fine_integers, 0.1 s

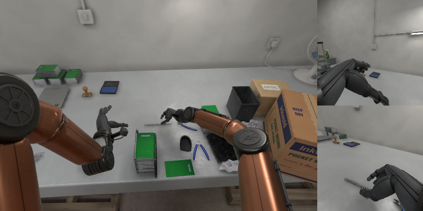R 691 -61 64, -1 64 -77, 100 -1 -2, 15, tips 12 20 105, 13 58 105, 5 37 63, -9 34 56. L 538 127 266, 75 -45 -49, -65 -67 -37, 81, tips 13 10 103, 18 -89 104, 3 -89 105, -11 -90 102. Camera 63 -5 759, 73 -4 -68, -6 -100 0
69122,-6142,6429,-18340,-17966,-6410,1502,1232,1993,10467,1284,5848,10534,539,3662,6265,-861,3366,5597,53757,12739,26565,23503,-12520,15571,8060,1259,1026,10333,1776,-8897,10428,335,-8946,10527,-1057,-9014,10208

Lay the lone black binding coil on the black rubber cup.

69985,-5577,4888,-18197,-18041,-6533,1521,1237,1961,10472,1274,5875,10537,533,3660,6273,-860,3366,5607,53762,12736,26561,23493,-12521,15579,8060,1259,1026,10333,1776,-8897,10428,335,-8946,10526,-1058,-9014,10208
